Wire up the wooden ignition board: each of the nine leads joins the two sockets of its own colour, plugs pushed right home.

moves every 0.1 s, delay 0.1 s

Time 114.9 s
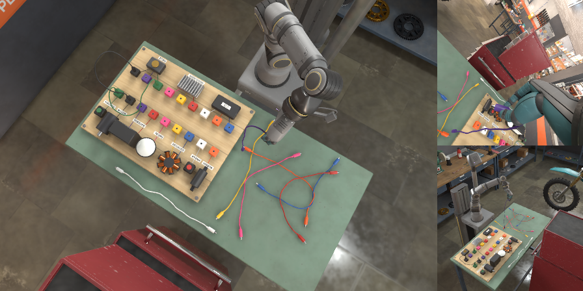C576 R535697303485598514433500426001t513529605i514548606m506538553e540683387

R449531542510503512500
R450539536510503512500
R452545532511503511500
R452548530511502511500
R452549530511502511500e485513527
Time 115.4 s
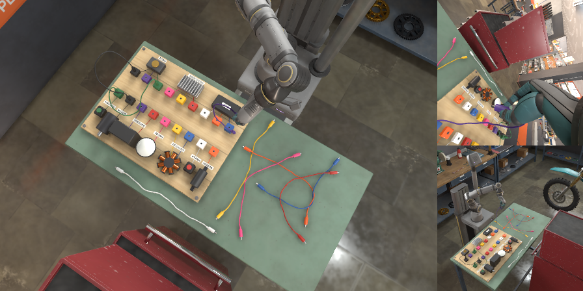C576 R515709321470591528430500428001t513529605i514548606m506538553e528688401

R450547530511502511500t504521491i503479491e489512527
R449543531511503511500e493511525
R446538532511503511500e494511524
R443532533511502511500e496510524
R440527535511502511500t502517493i503481492e499509523
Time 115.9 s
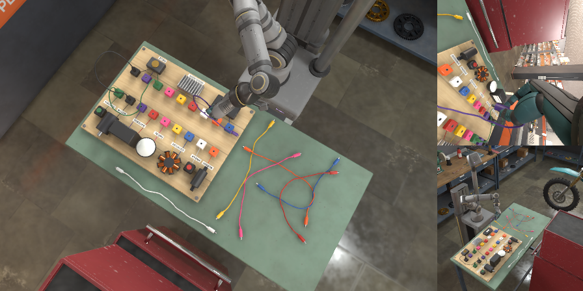C576 R495727334459580543428500431001t514530604i514549606m506538553e523693411

R439523535511502510500t502519492i504479491
R438521536509502508500t502520492i504478490
R438519536506501506500
R437518537
R437518537
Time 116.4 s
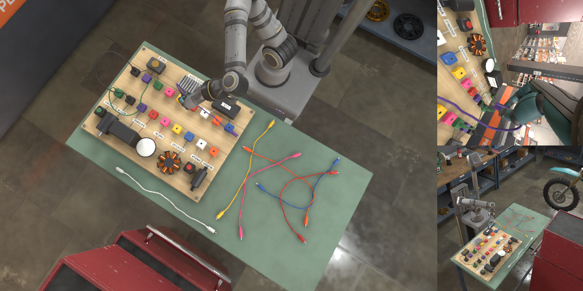C576 R472736349451568554426500433001t516530604i513549606m506538553e523696420

R435519534
R434520529t499520492
R432521517e480518499
R432523504e472520487
R437530490e465524477
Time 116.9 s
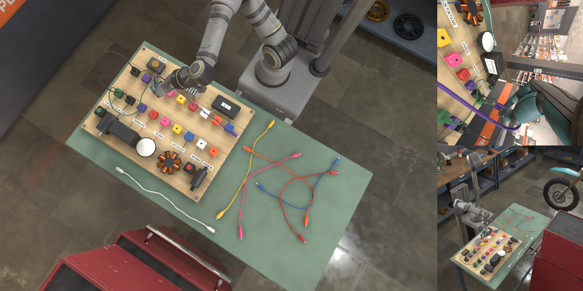C576 R446743362450567555426500433001t516530604i513549606m506538553e520703426

R445539483e465526472
R462549483e470527477
R478556488e476526484
R490554493500500501500e483523491
R497547496e488519496
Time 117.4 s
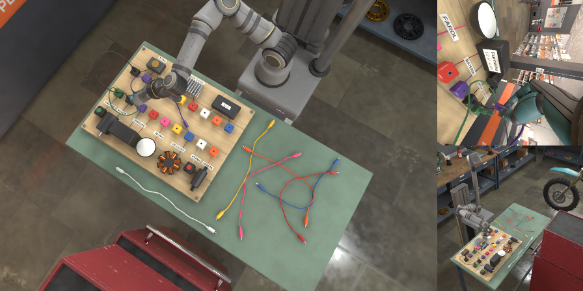C576 R426759359451567555426501433001t515530604i513549606m506538553e507713418

R500535498t498514495i503484494e491515496
R501523499t498509497i502489496m500500499
R501513499t498510497
R500508499
Rt501511496
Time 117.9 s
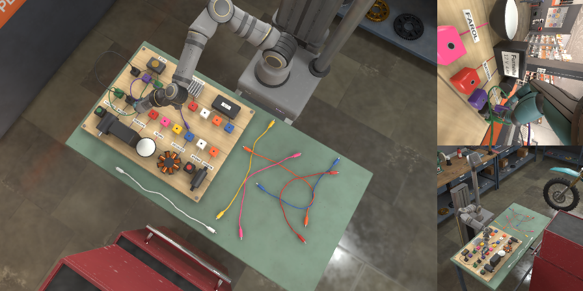C576 R426773358450567556426500433002t512529605i514549606m506538552e504718417

hold
hold
hold
hold
hold
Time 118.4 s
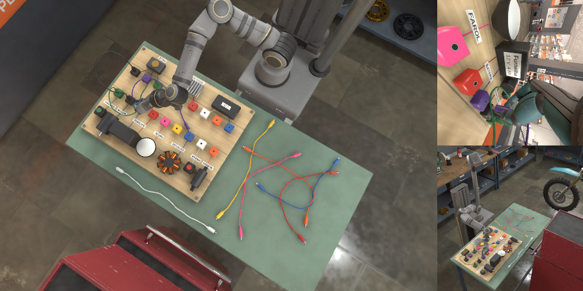C576 R426774358450567555426500433002t512529604i513549606m506538552e503719417

R501500499
hold
hold
Rt503511497
hold
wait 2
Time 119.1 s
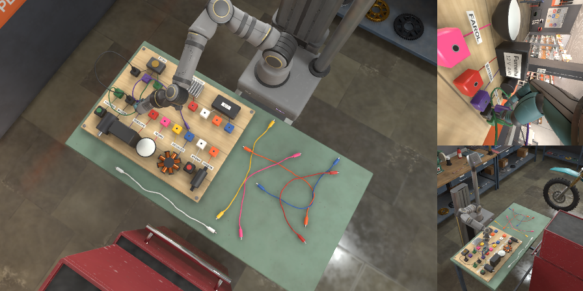C576 R426774358450567555426500433002t513529604i513549606m506538552e503719417

hold
hold
hold
hold
hold
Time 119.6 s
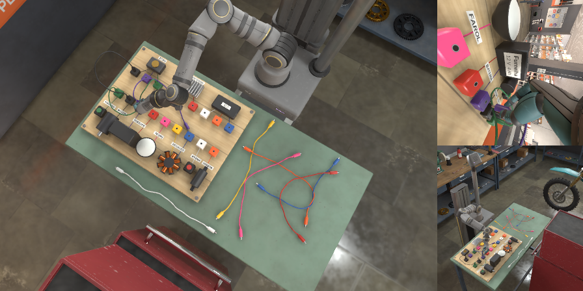C576 R426774358450567555426500433002t513529605i513549606m506538552e503719417

hold
hold
hold
hold
hold
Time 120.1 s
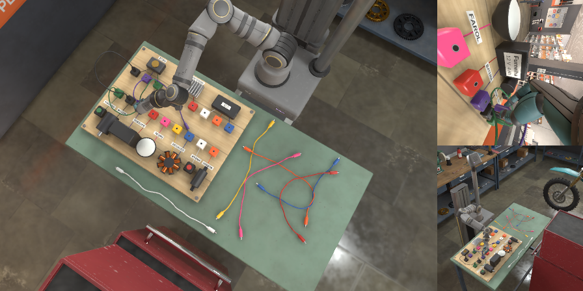C576 R426774358450567555426500433002t513529605i513549606m506538552e503719417

hold
R505500497497499502500
R510501495494499503500
R510503495494499503500
R507506497
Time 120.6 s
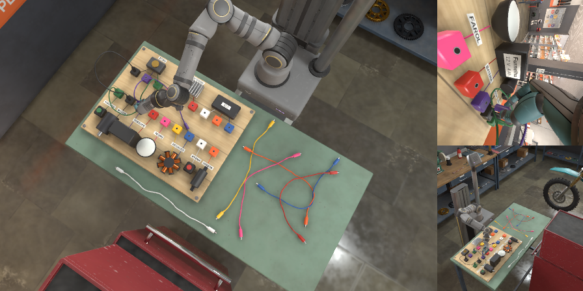C576 R427774357449567554426497433002t513529605i513549606m506538552e504719418

R502508499
R500509500
R499507500
R499504500
R497501501
